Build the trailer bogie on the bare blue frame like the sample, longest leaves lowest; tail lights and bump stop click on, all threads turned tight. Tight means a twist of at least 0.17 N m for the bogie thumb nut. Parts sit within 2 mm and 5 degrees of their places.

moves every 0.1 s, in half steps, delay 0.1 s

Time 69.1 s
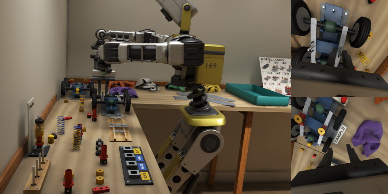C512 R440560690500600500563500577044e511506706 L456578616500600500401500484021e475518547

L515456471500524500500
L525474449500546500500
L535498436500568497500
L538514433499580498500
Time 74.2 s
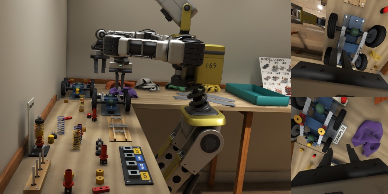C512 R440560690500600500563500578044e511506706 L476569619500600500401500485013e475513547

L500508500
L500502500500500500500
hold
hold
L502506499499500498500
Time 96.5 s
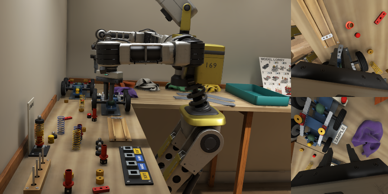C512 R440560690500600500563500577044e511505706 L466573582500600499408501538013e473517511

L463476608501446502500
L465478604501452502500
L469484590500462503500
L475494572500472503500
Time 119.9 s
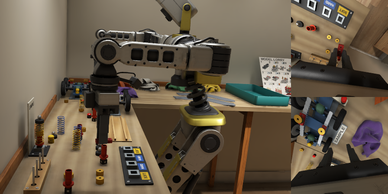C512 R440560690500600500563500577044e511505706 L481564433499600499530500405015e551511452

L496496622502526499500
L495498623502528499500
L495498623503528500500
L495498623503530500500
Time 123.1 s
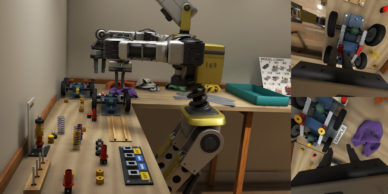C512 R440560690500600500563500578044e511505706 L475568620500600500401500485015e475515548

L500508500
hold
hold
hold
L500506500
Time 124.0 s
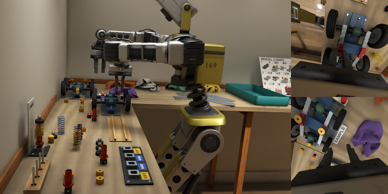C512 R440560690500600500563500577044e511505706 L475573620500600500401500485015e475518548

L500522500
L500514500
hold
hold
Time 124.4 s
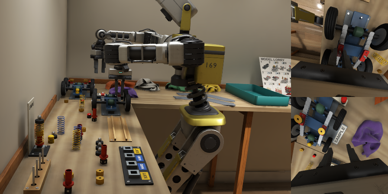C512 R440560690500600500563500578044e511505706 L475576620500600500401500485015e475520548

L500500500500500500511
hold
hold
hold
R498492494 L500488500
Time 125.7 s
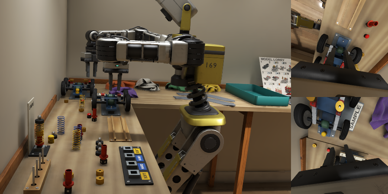C512 R432563660500600500579500561029e496503697 L471565593500600500406500466026e472515524

R474560409500520500500 L482494378499468498500
R483574431498514501500 L484492380500466500500
R488576455498510501500 L484492380500466500500
R492564475 L484492380499466498500
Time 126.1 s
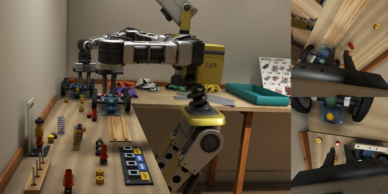C512 R427578641501600500587499549029e482506685 L467563563500600501419500442026e480515492

R495548488 L482494378499466498500
R500528497 L482492378497468500500
R500512500 L484492380497468500500
L484492380500468500500
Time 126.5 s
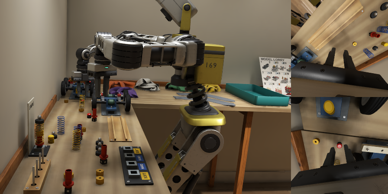C512 R426585640500600500588500548029e480509683 L463562537500600500436500423026e495514472

L482492378500470500500
R501500502 L482492384500474500500
L484494392499478498500
L487494408497484500500
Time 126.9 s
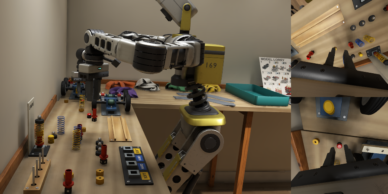C512 R426585640500600500587500548029e480509683 L460560514500600501451501413026e507514463

L490496430498488501500
L493498456498492501500
L496498480
hold
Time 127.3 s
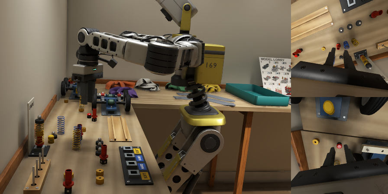C512 R426585640500600500587500548029e480509683 L458560501500600500458500409026e516514458

L500500500
hold
R499508498
R499520496
R502530496
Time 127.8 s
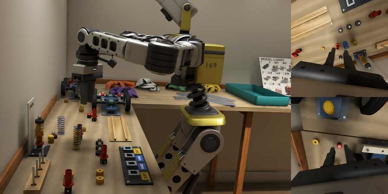C512 R426586640500600500587500548029e480510683 L458559501500600500458500409026e516514458

R502534499
R500526500
hold
R500502500
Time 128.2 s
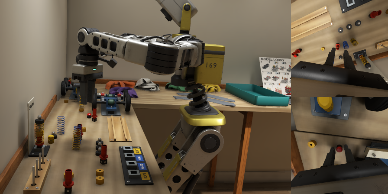C512 R426592639500600500587500548029e479513682 L458560501500600500458500409026e516514458

hold
hold
R500500500500500500471
hold
hold
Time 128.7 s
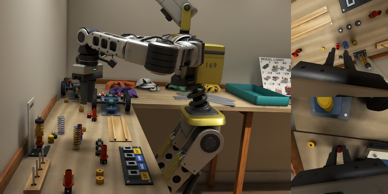C512 R426593639500600500587500549018e479513682 L458560501500600500458500409026e516514458

hold
R500486500
R501464502500502500500
R510438505500504500500e510466512
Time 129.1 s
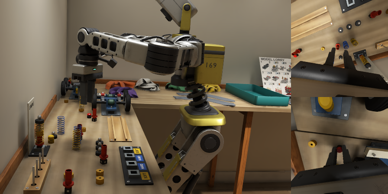C512 R426590639500600500588500548018e479512682 L458560501500600500458500409026e516514458

R522416510500510500500
R540408516500520500500
R558412524500532500500
R567446529502538499500
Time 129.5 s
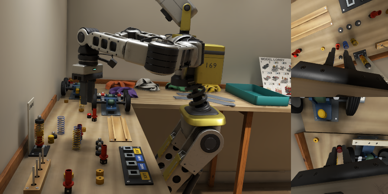C512 R435570643499600500594501535018e488503691 L458560501500600500458500409026e516514458

R566498531500536497500
R549534524500528497500
R526540512
R508528503 L500500500
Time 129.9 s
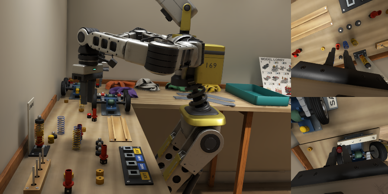C512 R445574648500600500599500515018e495504697 L458559501500600500458500409026e516514458

R500514500
hold
hold
R500500500
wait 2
R502508493498500501500
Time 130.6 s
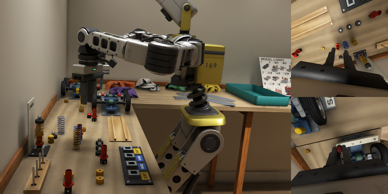C512 R445575648500600500599500516018e495505697 L458559501500600500458500409026e516514458

R502516487
R501516492
R500514497e497494497
R500514500e499496498 Le500498500
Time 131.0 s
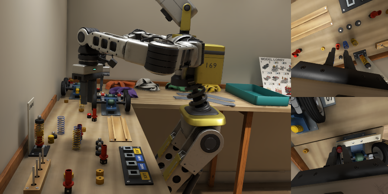C512 R446578646500600500599500516018e494505696 L458560501500600500458500409026e516514458

R500514500
R500520500
R500522500
R500526500
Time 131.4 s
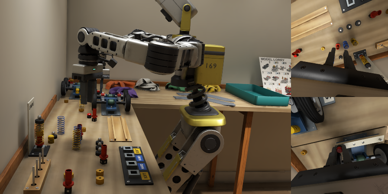C512 R446581646500600500599500516018e494506696 L458559501500600500458500409026e516514458

R500534500
hold
hold
R498522501500500500500
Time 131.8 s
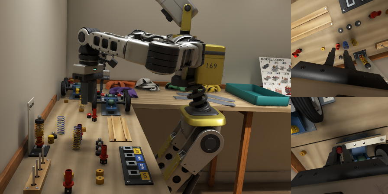C512 R446582646500600500599500515019e493507696 L458559501499600500458500409026e516514458

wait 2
R498514501
R498504501
R498498501
R498492501
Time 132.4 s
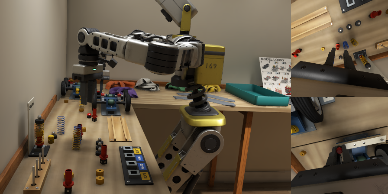C512 R446582646500600500599500515018e493507696 L458560501500600500458500409026e516514458

hold
hold
R500498500
hold
hold
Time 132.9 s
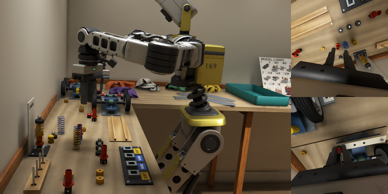C512 R446581646500600500599500515018e494506696 L458559501500600500458500409026e516514458

hold
R500504500
R500508500
hold
R500502500500500500511
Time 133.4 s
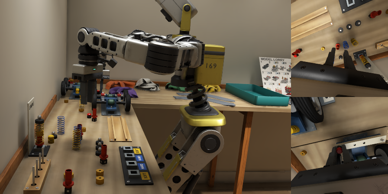C512 R446582646500600500599500515018e494507696 L458559501500600500458500409026e516514458

hold
R500496500
R500478500
R499454498
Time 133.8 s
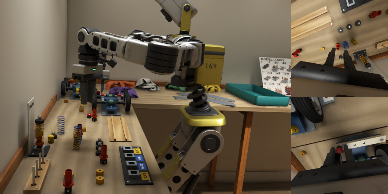C512 R446582646500600500599500515029e494507696 L458559501500600500458500409026e516514458

R501434489
R501428470
R502454432e466468466
R504486397
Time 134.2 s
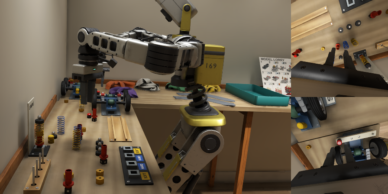C512 R446569643499600500599501515029e494503696 L458559501500600500458500409026e516514458

R505502380
R505504377
R504502378
R504502378
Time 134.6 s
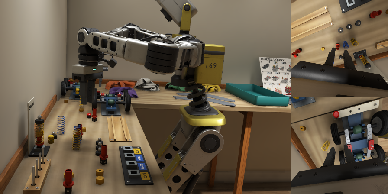C512 R446568619500600500599500515029e480499681 L458560501500600500458500409026e516513458

R504502378e452490399
R503506381
R503522390
R502544401
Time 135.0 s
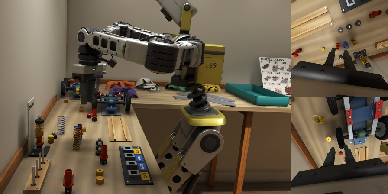C512 R447569589500600500599500515029e467499653 L458559501500600500458500409026e516513458

R501558425
R501562449
R499554474
R499538493
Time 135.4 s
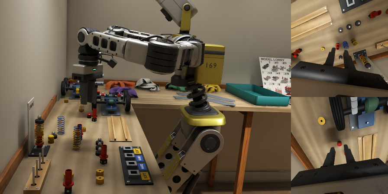C512 R448580575500600500599500515029e465505642 L458560501500600500458500409026e516513458

R500520500
hold
R498502501
hold
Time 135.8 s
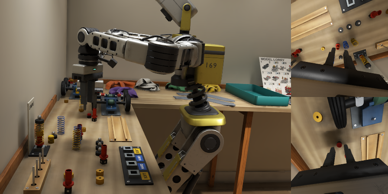C512 R447585574500600500599500515029e465508640 L458559501500600500458500409026e516513458

hold
hold
R500514500
R500528500
R500534500
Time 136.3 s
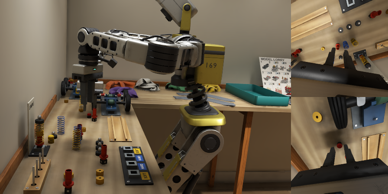C512 R447587574500600500599500515029e464508640 L458559501500600500458500409026e516513458

R500532500
R501520502
R500506500499500498500
hold
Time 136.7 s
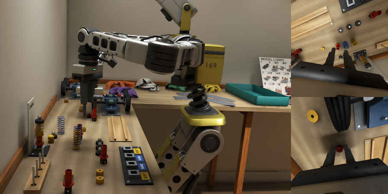C512 R447592574500600500599500515029e464512639 L458560501500600500458500409026e516513458

hold
R500500500500500500471
hold
hold
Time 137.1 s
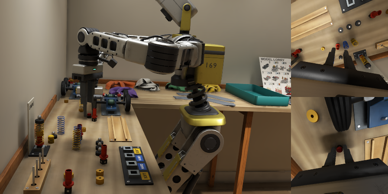C512 R447592574500600500599500515018e464512640 L458560501500600500458500409026e516513458

hold
R500496500
R501478502
R504454507
R508432522
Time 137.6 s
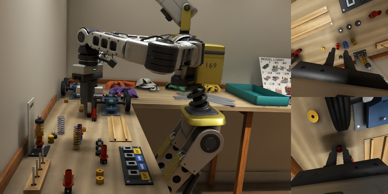C512 R448589574500600499599500515018e464509641 L458560501500600500458500409026e516513458

R512418535
R516408549e514442554
R522414563e522442565
R531446582
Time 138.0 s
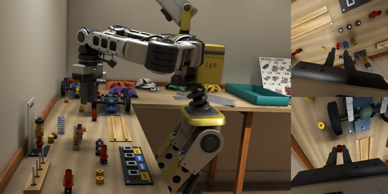C512 R450573581500600499599500515018e466501650 L458560501500600500458500409026e516513458

R538482602
R540498614502500499500
R541500615
R541502612
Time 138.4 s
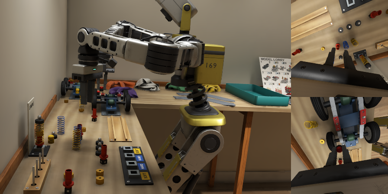C512 R459566605500600499599500515018e478496677 L458560501500600500458500409026e516513458

R541504612e578510599
R540502614e591514596
R540500614
R540502614
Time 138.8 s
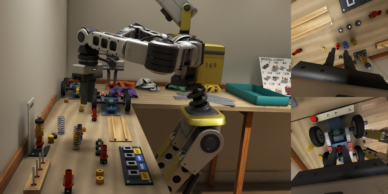C512 R466566626500600499599500515018e492498693 L458559501500600500458500409026e516513458

R540506608
R532522586
R521538558
R509542532
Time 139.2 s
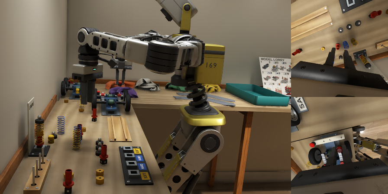C512 R475569650500600499599500515018e518509709 L458559501500600500458500409026e516513458

R502534511
R500520503
hold
R500502500
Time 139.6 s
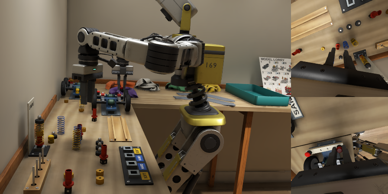C512 R476575652500600500599500515018e519510709 L458560501500600500458500409026e516513458

hold
hold
hold
R502508493
R504516486
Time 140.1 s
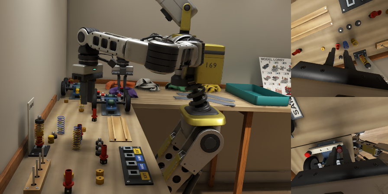C512 R476576652500600500599500515018e519510709 L458559501500600500458500409026e516513458

R502516490
R500512497
R500514500
R500516500
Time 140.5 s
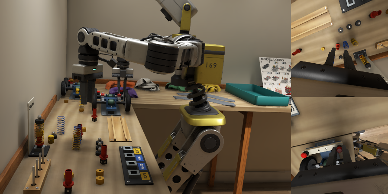C512 R476579651500600500599500515018e517510709 L458559501500600500458500409026e516513458

R500518500
R500522500
R500526500
R501532502
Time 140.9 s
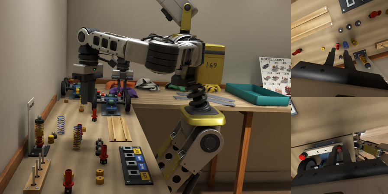C512 R476582651500600500599500515019e516511708 L458559501499600500458500409026e516513458

R501530502
R501522502500498500500
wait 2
R500512503
R500504503
